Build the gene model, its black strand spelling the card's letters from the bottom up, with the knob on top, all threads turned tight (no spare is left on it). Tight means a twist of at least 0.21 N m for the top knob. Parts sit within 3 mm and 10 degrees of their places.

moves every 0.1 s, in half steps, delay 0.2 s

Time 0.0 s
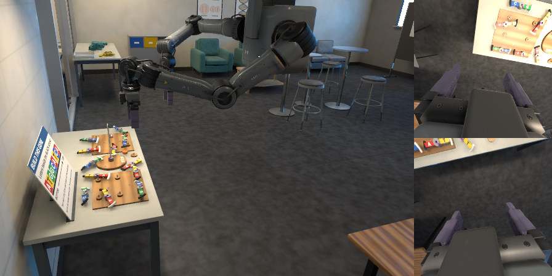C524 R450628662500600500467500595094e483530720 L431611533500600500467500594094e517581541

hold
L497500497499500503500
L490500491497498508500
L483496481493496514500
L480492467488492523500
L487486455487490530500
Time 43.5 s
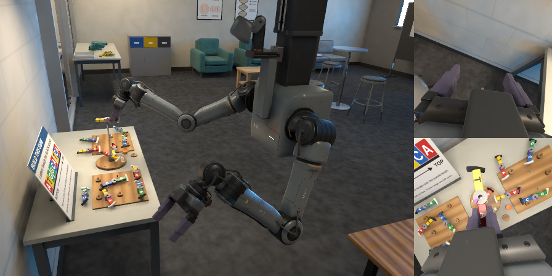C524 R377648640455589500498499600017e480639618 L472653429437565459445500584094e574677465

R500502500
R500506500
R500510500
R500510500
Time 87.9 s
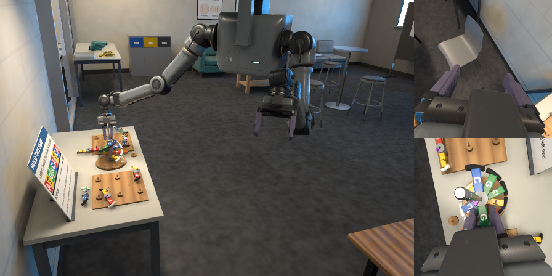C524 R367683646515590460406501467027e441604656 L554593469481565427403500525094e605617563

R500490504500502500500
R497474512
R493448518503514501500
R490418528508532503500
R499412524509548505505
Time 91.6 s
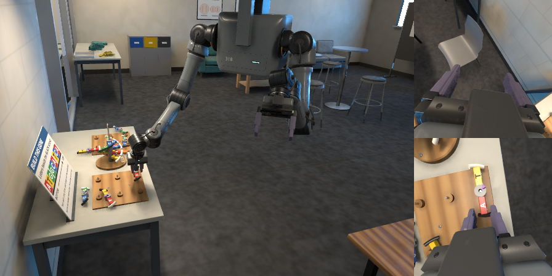C524 R417699591486590540595500533032e467617638 L554593469481565427403500525094e605617563

R494538518
R494534516
R497526512
R499518507
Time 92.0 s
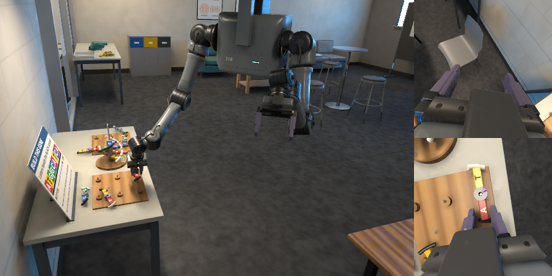C524 R416706595486590540595500533032e469617636 L554593469481565427403500525094e605617563

R500510504
R498502501
R498500501
R498500501500500500468
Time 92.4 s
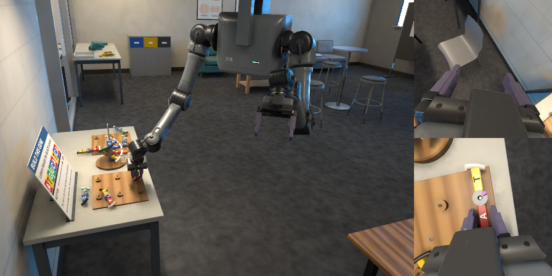C524 R415709596486590540594500533032e470617635 L553593469481565427403500525094e605617563

hold
hold
hold
hold
hold
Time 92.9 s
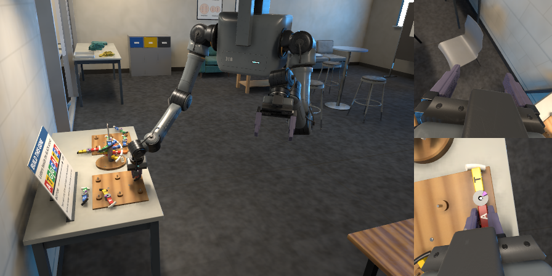C524 R415709596486590540594500533017e469617635 L553593469481565427403500525094e605617563

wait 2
R498482501
R496460506500498500500
R486434528499494498500
R472414551498488496500
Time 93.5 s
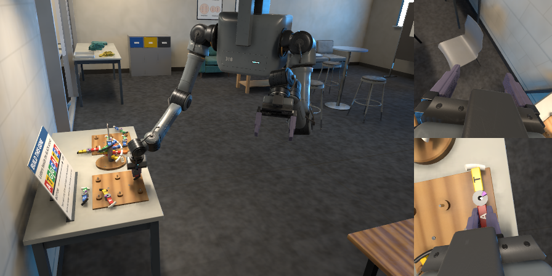C524 R415705596485591540594501533017e469618639 L554593468481565427403500525094e605617563

R459412572498484496500
R450418582498480496500
R446422586498478496500
R442422588497476497500
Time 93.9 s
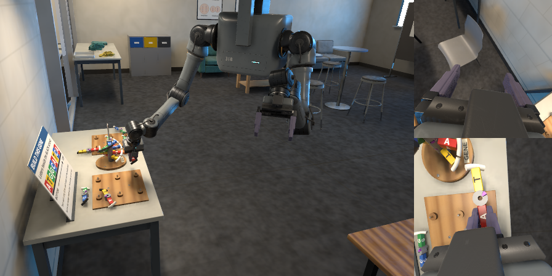C524 R408688608483592536591500542017e465618655 L553593469481565427403500525094e605617563

R439420587497474497500
R440420584499472498500
R440418578499468498500
R439412572497464499500
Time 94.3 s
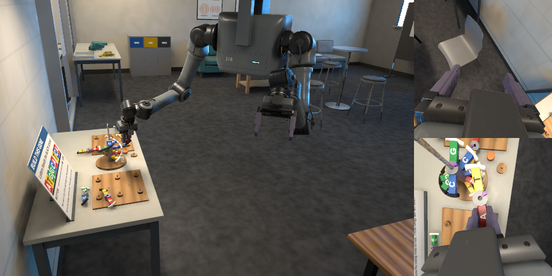C524 R395671627479593530581499559017e466616674 L553593469481565427403500525094e605617563

R438406555497456499500
R440408532500448500500
R454440500502448504500
R472480475500456504500
